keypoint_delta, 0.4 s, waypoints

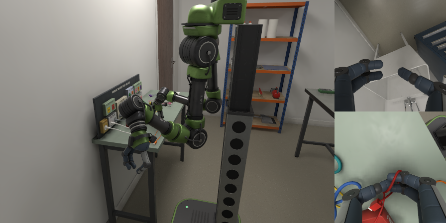R -74 665 1470, 0 100 -1, 63 0 -77, 0, tips 0 -3 128, 12 3 130, -12 3 130. L -119 492 645, -16 96 -25, 69 -7 -72, 27, tips 0 22 129, 12 -21 131, -12 -21 130. Base. Camera 1544, 0 37 93, 100 0 0

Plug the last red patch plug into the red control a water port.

R501515501496500496502500502t500504497i500497498m500497498 L500500500503500497497500503t500501501i500499500m500500500
